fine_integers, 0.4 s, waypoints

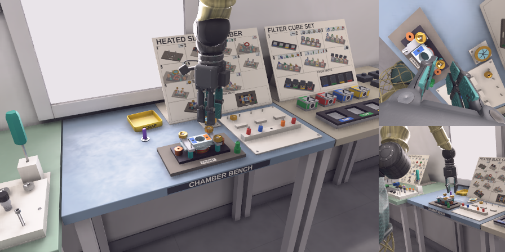R 592 -339 99, 1 1 -100, 0 -100 -1, 32. Base. Camera 298 285 440, 44 -76 -48, -87 -49 -2
59161,-33887,9907,-31356,51,-108,3233,0,0,0

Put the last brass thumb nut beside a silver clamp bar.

58984,-38064,10174,-29527,-10458,-31,4425,4,4,2
